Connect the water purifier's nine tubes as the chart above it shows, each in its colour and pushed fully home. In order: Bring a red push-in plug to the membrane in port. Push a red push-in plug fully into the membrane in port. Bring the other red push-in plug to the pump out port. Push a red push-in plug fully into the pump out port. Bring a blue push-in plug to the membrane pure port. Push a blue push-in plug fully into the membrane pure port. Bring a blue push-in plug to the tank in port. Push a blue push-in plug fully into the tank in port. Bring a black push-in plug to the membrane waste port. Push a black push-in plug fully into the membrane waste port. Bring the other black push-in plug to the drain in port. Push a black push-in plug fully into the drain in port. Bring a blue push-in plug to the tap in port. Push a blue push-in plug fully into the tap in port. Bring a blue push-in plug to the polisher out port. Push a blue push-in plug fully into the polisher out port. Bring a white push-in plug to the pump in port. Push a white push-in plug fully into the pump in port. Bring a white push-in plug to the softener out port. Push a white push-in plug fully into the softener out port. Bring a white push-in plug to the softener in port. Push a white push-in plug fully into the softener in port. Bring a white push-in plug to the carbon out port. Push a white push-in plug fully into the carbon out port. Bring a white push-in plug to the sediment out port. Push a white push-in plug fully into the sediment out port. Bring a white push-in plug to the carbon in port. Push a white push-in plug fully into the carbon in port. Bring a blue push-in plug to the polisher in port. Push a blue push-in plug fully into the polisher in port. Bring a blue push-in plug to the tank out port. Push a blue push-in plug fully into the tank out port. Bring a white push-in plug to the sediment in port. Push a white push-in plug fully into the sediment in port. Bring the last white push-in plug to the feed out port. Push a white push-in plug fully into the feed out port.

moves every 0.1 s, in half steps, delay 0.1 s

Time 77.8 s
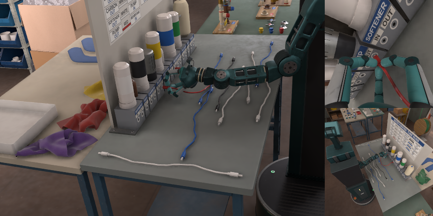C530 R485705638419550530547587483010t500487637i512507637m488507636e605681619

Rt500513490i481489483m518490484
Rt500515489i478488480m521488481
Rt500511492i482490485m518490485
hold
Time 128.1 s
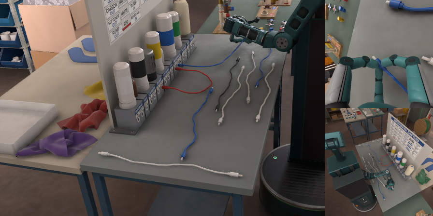C530 R584706751524582552465558426011t500490634i513508636m487507636e617678671

R451482501514460499500i483492486m517492486
R444486500516454500500i482492485m518492485
R440492499515452502500i482492484m519492484
R440498499517450503500t500503500i481491483m519491483
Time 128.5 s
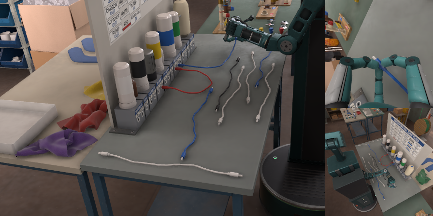C530 R572702752508575565487566426010t500491632i513507636m487508636e620681667

R440500499517450503500i480491482m520491482
R443500499517452503500i480491482m520491482
R444500500518452506500i481492483m520492482
R448500497519452507500t500502501i481492484m520492483
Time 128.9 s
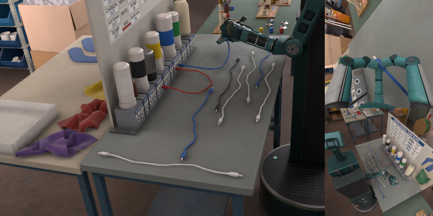C530 R559702752482567572511574434009t500491632i513507636m487507636e626683663

R449500495519450507500i481493484m519492483
R452498495516450507500t500501501i481493484m519493483
R456496492515450506500i482493484m519493483
R465498493510458503500t500501501i482493484m518493484
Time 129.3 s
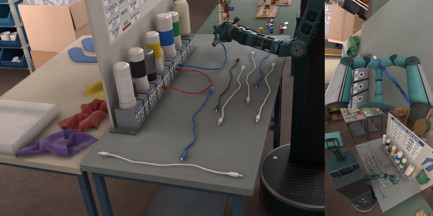C530 R547701750454557568529582451009t500491633i513507636m487507636e631685662

R479502492504472500500t500500501i482493484m518493484
R487498495502482501500t500500502i482494485m519493484
R489494496503486502500i482494485m519493484
R490496497502486501500i481493484m519494484
